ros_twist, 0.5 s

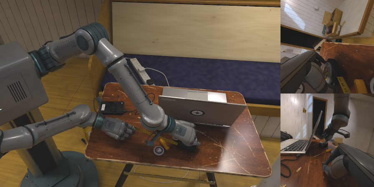R 433 338 778, 16 65 -74, 93 16 34, 0, tips 16 42 120, 17 53 120, 7 32 70, -8 28 65, -17 31 56. L 633 465 791, -11 51 -85, -93 -35 -9, 43, tips 15 -4 123, 14 -91 122, 7 -33 70, -8 -29 64, -17 -31 57. Camera 927 -23 1552, -56 47 -68, 65 76 -2

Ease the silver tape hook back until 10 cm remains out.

right_twist: {linear: {x: 0.107, y: 0.046, z: 0.000}, angular: {x: 0.00, y: 0.00, z: 0.00}}
right_gripper: {position: 0.000}
right_thumb: {thumb_x: 0.000, thumb_y: 0.000, thumb_z: 0.000}
right_index: {index_x: 0.000, index_y: 0.000, index_z: 0.000}
right_middle: {middle_x: 0.000, middle_y: 0.000, middle_z: 0.000}
right_ring: {ring_x: 0.000, ring_y: 0.000, ring_z: 0.000}
right_little: {little_x: 0.000, little_y: 0.000, little_z: 0.000}
left_twist: {linear: {x: 0.000, y: 0.000, z: 0.000}, angular: {x: 0.00, y: 0.00, z: 0.00}}
left_gripper: {position: 0.028}
left_thumb: {thumb_x: 0.000, thumb_y: 0.000, thumb_z: 0.000}
left_index: {index_x: 0.000, index_y: 0.000, index_z: 0.000}
left_middle: {middle_x: 0.000, middle_y: 0.000, middle_z: 0.000}
left_ring: {ring_x: 0.000, ring_y: 0.000, ring_z: 0.000}
left_little: {little_x: 0.000, little_y: 0.000, little_z: 0.000}
